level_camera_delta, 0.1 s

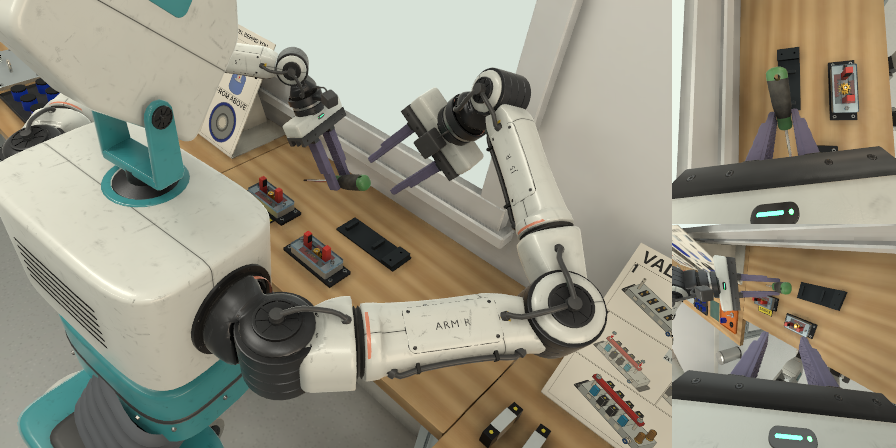R 120 566 777, -46 80 38, 61 60 -52, 55. L 47 728 961, 40 90 -16, -63 14 -77, 27. Base. Camera 844, 4 66 75, 100 -6 0

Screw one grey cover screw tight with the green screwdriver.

R500500500500500500500 L516471439484499483474 B500500500
